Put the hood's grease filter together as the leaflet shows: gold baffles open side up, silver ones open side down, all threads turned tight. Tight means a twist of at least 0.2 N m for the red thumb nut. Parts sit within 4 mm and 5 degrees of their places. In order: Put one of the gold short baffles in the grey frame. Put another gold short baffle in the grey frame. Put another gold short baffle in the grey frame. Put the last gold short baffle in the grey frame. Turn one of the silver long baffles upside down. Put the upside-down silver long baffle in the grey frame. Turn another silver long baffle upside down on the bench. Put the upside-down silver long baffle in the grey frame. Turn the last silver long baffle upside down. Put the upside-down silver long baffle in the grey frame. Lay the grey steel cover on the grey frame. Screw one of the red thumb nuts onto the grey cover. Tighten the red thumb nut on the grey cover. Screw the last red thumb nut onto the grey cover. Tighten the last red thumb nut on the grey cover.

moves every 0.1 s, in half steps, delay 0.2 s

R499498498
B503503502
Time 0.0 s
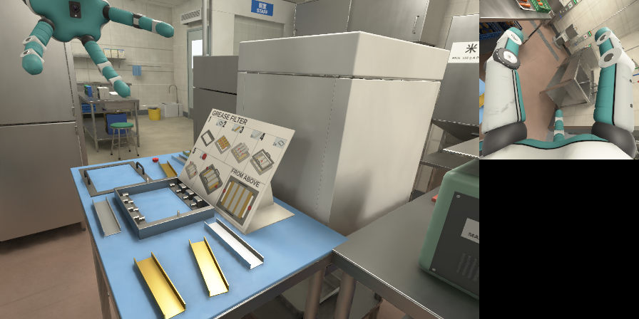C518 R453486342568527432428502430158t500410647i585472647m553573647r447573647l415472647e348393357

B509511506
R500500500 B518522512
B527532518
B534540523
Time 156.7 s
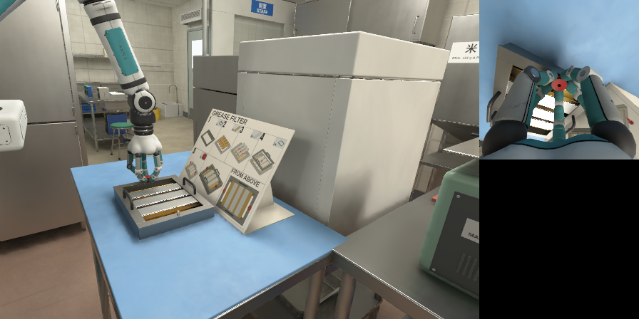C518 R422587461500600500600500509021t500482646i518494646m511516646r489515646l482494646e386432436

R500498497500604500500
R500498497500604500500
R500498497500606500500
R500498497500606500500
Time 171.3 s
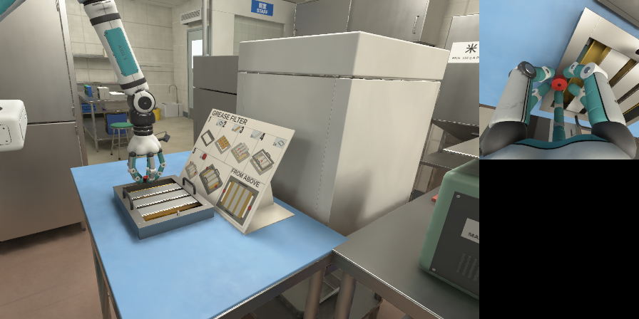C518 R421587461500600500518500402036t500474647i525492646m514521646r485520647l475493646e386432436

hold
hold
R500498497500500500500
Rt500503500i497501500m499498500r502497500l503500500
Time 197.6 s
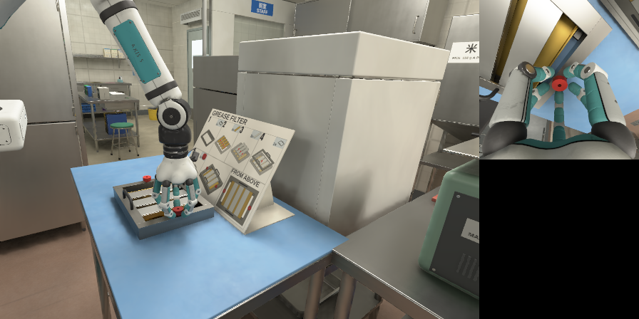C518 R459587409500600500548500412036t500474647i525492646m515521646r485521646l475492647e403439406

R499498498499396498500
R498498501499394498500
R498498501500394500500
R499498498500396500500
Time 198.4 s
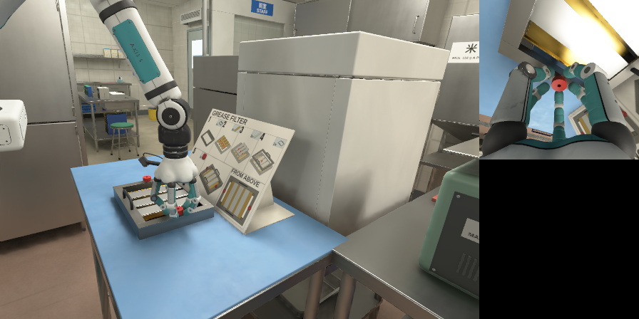C518 R459586409500600501593500538036t500474647i525492646m515521646r485521646l475492647e403438406

R497498500500396500500
R500498500500394500500
R499498498500394500500
R499498498499396498500
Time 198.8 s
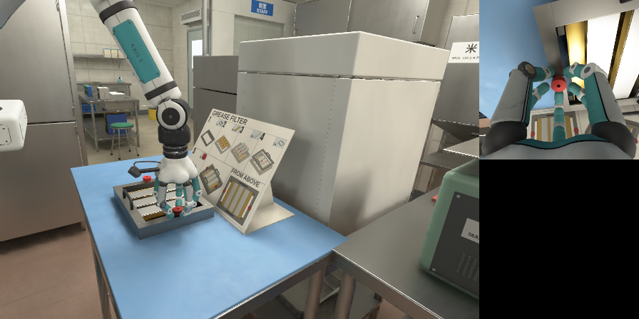C518 R459587409500600500539500592036t500474647i525492646m515521646r485521646l475492647e403439406

R499498498499396498500
R497498500500394500500
R497498500500394500500
R497498500500396500500
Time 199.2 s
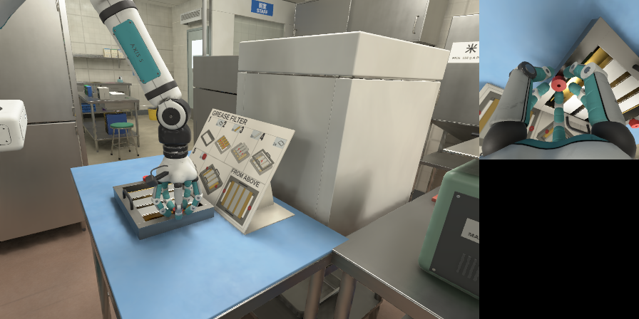C518 R459587409500600500463500593036t500474647i525492646m515521646r485521646l475492647e403439406

R497498500500396500500
R500498500502408499500
R500498500502446499500
hold
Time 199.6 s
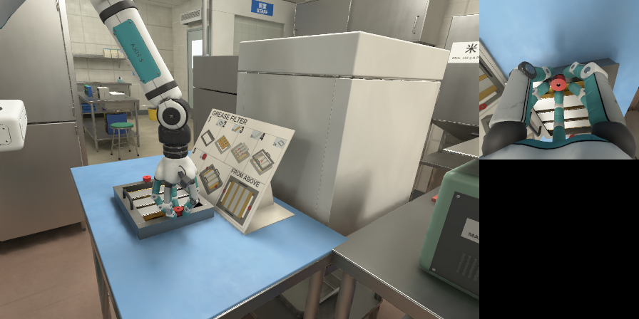C518 R459586409500600500405500532036t500474647i525492646m515521646r485521646l475492647e403439406

hold
Rt500502500l501500500
R499498498500504500500t500505500i497501501m498497501r502498501l504501500
Rt500506500i494502501m496494501r504495501l507502500
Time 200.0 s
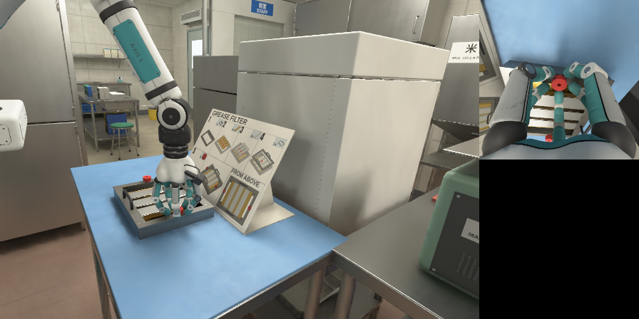C518 R459586409500600501402500517036t500474647i525492646m515521646r485521646l475492647e403439406

R497500500500510500500t500506500i491503500m496494500r506492500l505502500
R497500500500544500500t500506499i494502499m496495499r504495499l505502499
R497498500500582500500t500501499
R497498500500602500500t500504498i494503497m496495497r503496497l505501498
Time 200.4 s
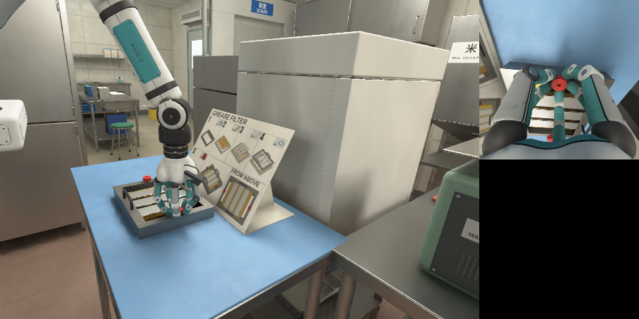C518 R460586409500600501402500521025t500479647i520493647m512517647r488517647l480494647e403439406

R497498500500604500500t500507496i490504494m493491494r505491494l510502495
R497498500500604500500t500510495i487505493m492489493r507489493l513503493
R499498498500606500500i488505493
R499498498500606500500m493490494l512503494
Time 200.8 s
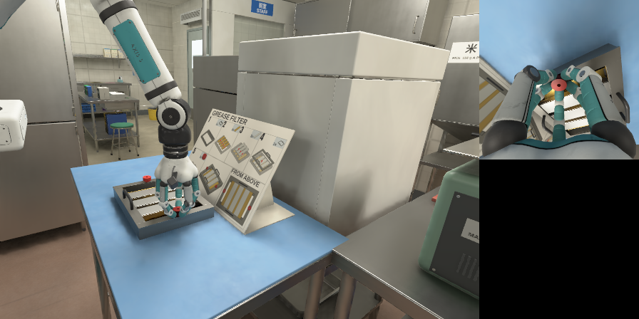C518 R459587409500600500437500578022t500480647i518493647m511515647r489515647l481494647e403439406

R497496500501606502500
R497496500501606502500i489505494
R497498500500606500500
R497498500500604500500
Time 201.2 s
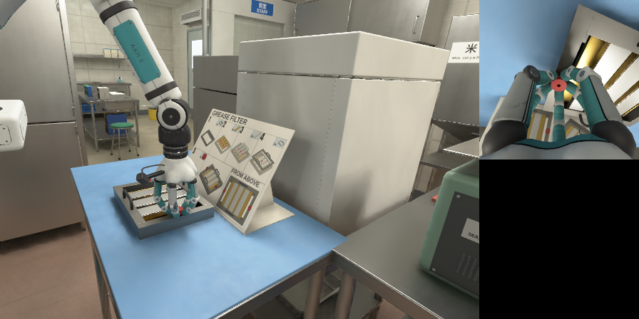C518 R460587409500600500520499598021t500481646i518493646m511515646r489515646l481494646e404439406

R497496500500604500500
R497498500501606502500
R497498500500606500500
R496496498500606500500
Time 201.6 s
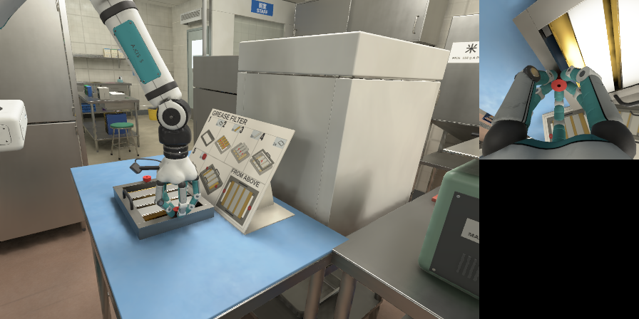C518 R460587409500600500577500564021t500481646i518494646m511515647r489515646l482494646e404439406

R497496500500604500500
R497498500502604499500
R497498500502606499500
R497496500501606502500
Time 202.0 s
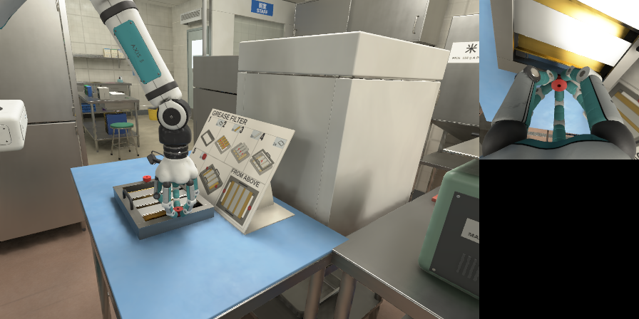C518 R460587409500600500598500482021t500481646i518494646m511515647r489515646l482494646e404439406

R497498500501606502500
R497498500500606500500
R497496500500606500500
R497498500500604500500i489506494r505489494
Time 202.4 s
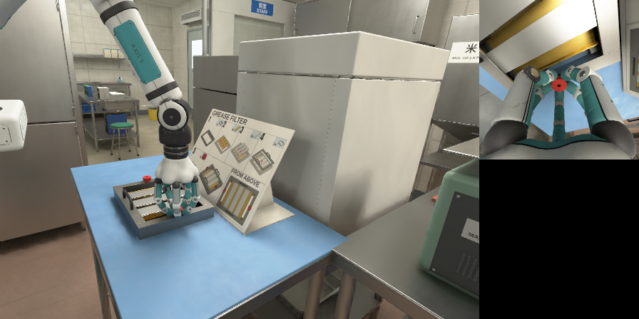C518 R460587409500600500564500423021t500481646i518494646m511515647r489515646l482494646e404439406

R497498500500604500500
R497496500500606500500
R497498500500606500500
R497498500502606499500
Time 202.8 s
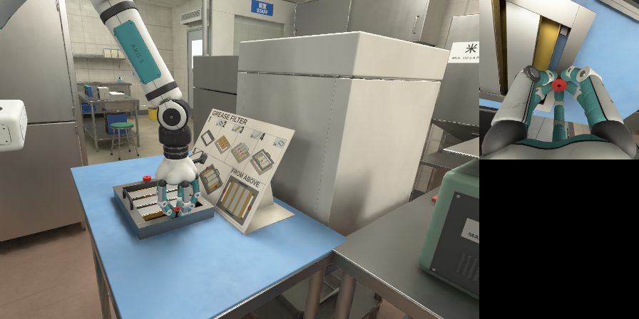C518 R460587409500600500492500400021t500481646i518494647m511515647r489515646l482494646e404439406

R497496500502604499500
R497498500500604500500
R497498500500592500500
R497496500500554500500
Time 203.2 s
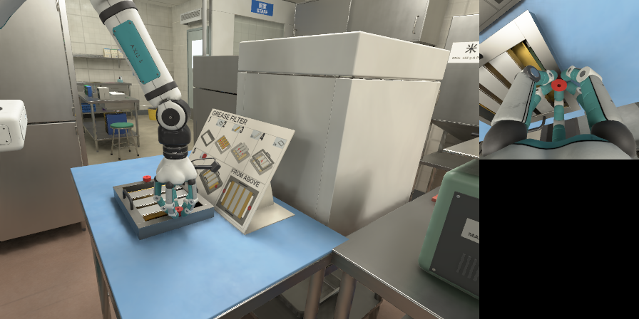C518 R459587409501600501418501442021t500481646i518494647m511515647r489515646l482494646e404439406

hold
R497498500500502500500m494489494
Rt500506497i491504495m496491495r505493496l509502495
Rt500504498i495502497m498495497r503496497l505501497
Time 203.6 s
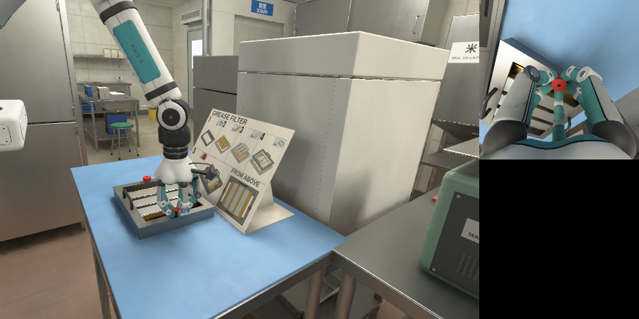C518 R459587409500600500404500473021t500481646i518494647m511515647r489515646l482494646e404439406

R497498500500498500500t500501499i499501499m499499499r501499499l501500499
Rt500500499i500501500m500501500r499500500l500501500
R497496500500496500500t500500499i501500500r499500500l499500500
R497498500500484500500t500499500m500501500r499501500
R500498500500448500500i501500500m501501500l499500500
R500498500500412500500t500497500i503499500m502503500r498503500l497499500
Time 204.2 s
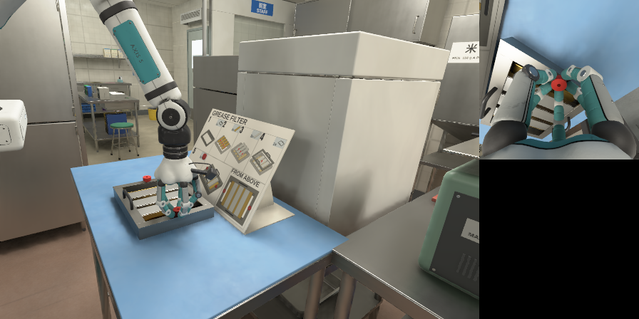C518 R459587409500600500404500471024t500479646i520493647m511516647r488515646l480494646e403439406

R497498500500398500500t500495500i505499500m504505500r497505500l495499500
R497498500500396500500t500496500m503504500l496499500
R499498498500394500500
R499498498502394499500
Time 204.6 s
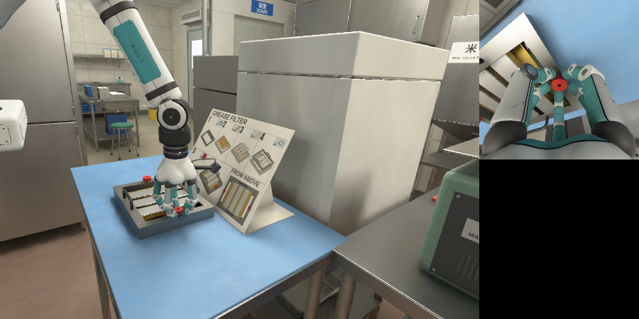C518 R459587409500600500433500426030t500476646i522493647m513519647r486518646l478493646e404439406

R499498498502396499500
R499498498499396498500
R500498500499394498500
R498498501500394500500
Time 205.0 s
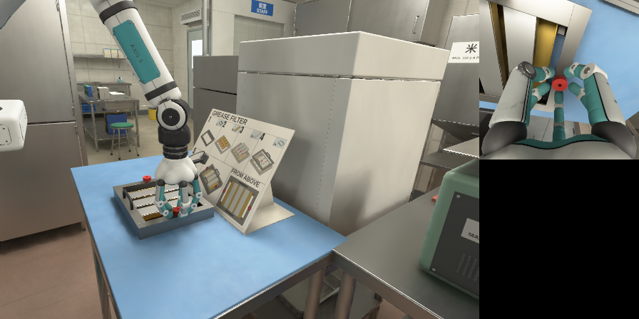C518 R459587409500600501514501401036t500474646i525492647m515521647r485521646l476492646e403439406

R499498498500396500500
R499498498500396500500
R497498500500394500500
R497498500500394500500
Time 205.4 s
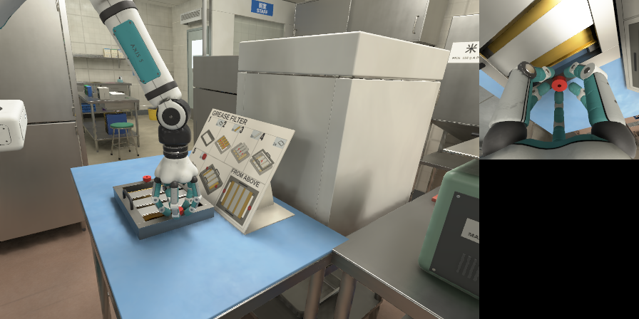C518 R459587409500600500574500432036t500474646i525492647m515521647r485521646l476492646e403439406

R499498498500396500500
R499498498500396500500
R499500498499394498500
R497500500499394498500
